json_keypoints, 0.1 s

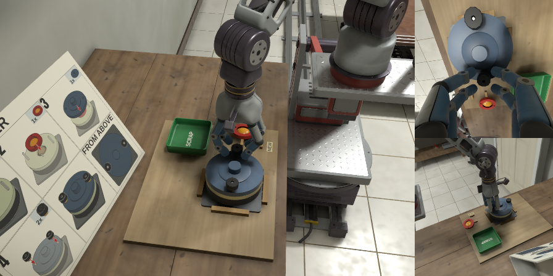R 735 -319 92, 0 1 -100, -12 -99 -1, 26, tips 18 -21 147, 18 21 147, -18 21 146, -18 -21 147. Base. Camera 1399 -283 720, -73 -11 -67, -15 99 0
{"arm": {"points": [735.3, -320.3, 212.0, 737.4, -296.3, 92.2, 732.1, -341.8, 91.8], "thumb": [18.5, -20.9, 146.5], "index": [18.4, 21.0, 146.9], "middle": [-18.4, 20.8, 146.3], "ring": [-18.4, -20.9, 146.6]}, "base": [0.0, 0.0, 0.000]}

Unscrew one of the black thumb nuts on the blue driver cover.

{"arm": {"points": [735.5, -319.7, 212.1, 748.9, -300.7, 92.1, 721.1, -337.3, 92.0], "thumb": [18.5, -20.9, 146.4], "index": [18.4, 21.1, 146.0], "middle": [-18.4, 21.0, 146.2], "ring": [-18.4, -20.9, 146.5]}}
